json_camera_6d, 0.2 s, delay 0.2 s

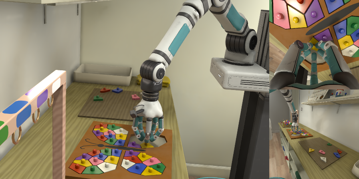R 45 176 1185, -7 95 29, 1 -29 96, 22, tips 0 -19 147, 18 -6 147, 11 16 147, -12 16 146, -18 -6 147. Base. Camera 1313, 7 -96 -28
{"arm": {"position": [0.045, 0.176, 1.185], "rotation": [-0.998, -0.069, -0.015, 0.005, -0.289, 0.957], "gripper": 0.022, "thumb": [0.000, -0.019, 0.147], "index": [0.018, -0.006, 0.147], "middle": [0.011, 0.016, 0.147], "ring": [-0.012, 0.016, 0.146], "little": [-0.018, -0.006, 0.147]}, "base": [0.000, 0.000, 0.000]}

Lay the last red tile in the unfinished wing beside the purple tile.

{"arm": {"position": [0.020, 0.131, 1.258], "rotation": [-0.997, -0.078, 0.018, 0.040, -0.286, 0.957], "gripper": 0.023, "thumb": [0.000, -0.019, 0.147], "index": [0.018, -0.006, 0.147], "middle": [0.011, 0.016, 0.147], "ring": [-0.011, 0.016, 0.146], "little": [-0.018, -0.006, 0.147]}, "base": [0.000, 0.000, 0.000]}
